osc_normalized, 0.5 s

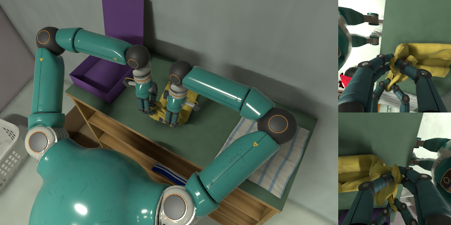R 381 -70 949, -12 9 -99, -99 -7 11, 0, tips 0 -6 143, 12 10 146, -12 7 145. L 384 24 960, -9 -12 -99, 99 7 -10, 0, tips 0 7 143, 12 -9 145, -12 -9 145. Base. Camera -59 -319 1758, 47 29 -83, 44 -90 -6

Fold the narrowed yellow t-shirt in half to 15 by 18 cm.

[0.050, 0.006, 0.003, 0.005, 0.025, -0.001, 1.00, 0.000, 0.000, 0.000, 0.000, 0.000, 0.000, 0.000, 0.000, 0.000, 0.049, 0.011, -0.001, 0.001, 0.036, -0.001, 1.00, 0.000, 0.056, 0.039, 0.000, -0.045, 0.028, 0.000, -0.049, 0.031, 0.000, 0.000, 0.000]
